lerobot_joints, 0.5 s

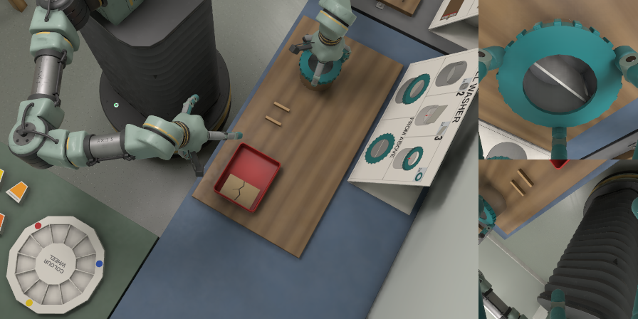R joints 101 53 -85 97 -90 97 -13, 494 -198 226, 0 51 -86, -87 -43 -25, 142, tips 0 -82 147, 71 41 147, -71 41 147. L joints 76 30 -63 85 -157 138 170, 561 193 92, 0 0 -100, -99 12 0, 108, tips 0 64 147, 53 -29 147, -53 -29 147. Torso joints 290. Base. Camera 835 -451 1397, -19 21 -96, 74 67 0
{"right_j1.pos": 101.1, "right_j2.pos": 52.9, "right_j3.pos": -84.6, "right_j4.pos": 97.4, "right_j5.pos": -90.1, "right_j6.pos": 96.9, "right_j7.pos": -12.8, "right_grip.pos": 100, "right_thumb_x.pos": 0.0, "right_thumb_y.pos": -82.4, "right_thumb_z.pos": 146.9, "right_index_x.pos": 70.9, "right_index_y.pos": 40.8, "right_index_z.pos": 146.7, "right_middle_x.pos": -71.4, "right_middle_y.pos": 40.7, "right_middle_z.pos": 146.9, "left_j1.pos": 76.4, "left_j2.pos": 30.4, "left_j3.pos": -63.5, "left_j4.pos": 85.5, "left_j5.pos": -157.0, "left_j6.pos": 138.4, "left_j7.pos": 170.5, "left_grip.pos": 76, "left_thumb_x.pos": 0.0, "left_thumb_y.pos": 64.1, "left_thumb_z.pos": 147.3, "left_index_x.pos": 53.5, "left_index_y.pos": -29.2, "left_index_z.pos": 146.7, "left_middle_x.pos": -52.9, "left_middle_y.pos": -29.0, "left_middle_z.pos": 147.1, "t1.pos": 290.1, "forward.pos": 0.0, "left.pos": 0.0, "turn_left.pos": 0.0}

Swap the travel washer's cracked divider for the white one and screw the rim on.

{"right_j1.pos": 101.1, "right_j2.pos": 52.8, "right_j3.pos": -84.6, "right_j4.pos": 97.2, "right_j5.pos": -90.1, "right_j6.pos": 97.0, "right_j7.pos": -12.9, "right_grip.pos": 100, "right_thumb_x.pos": 0.0, "right_thumb_y.pos": -82.0, "right_thumb_z.pos": 146.9, "right_index_x.pos": 71.2, "right_index_y.pos": 40.9, "right_index_z.pos": 146.6, "right_middle_x.pos": -71.4, "right_middle_y.pos": 40.1, "right_middle_z.pos": 146.9, "left_j1.pos": 75.8, "left_j2.pos": 30.7, "left_j3.pos": -64.0, "left_j4.pos": 85.7, "left_j5.pos": -155.3, "left_j6.pos": 135.9, "left_j7.pos": 165.8, "left_grip.pos": 65, "left_thumb_x.pos": 0.0, "left_thumb_y.pos": 28.9, "left_thumb_z.pos": 144.4, "left_index_x.pos": 10.4, "left_index_y.pos": -0.2, "left_index_z.pos": 135.7, "left_middle_x.pos": -9.3, "left_middle_y.pos": -5.0, "left_middle_z.pos": 137.1, "t1.pos": 289.9, "forward.pos": 0.0, "left.pos": -0.1, "turn_left.pos": 0.0}
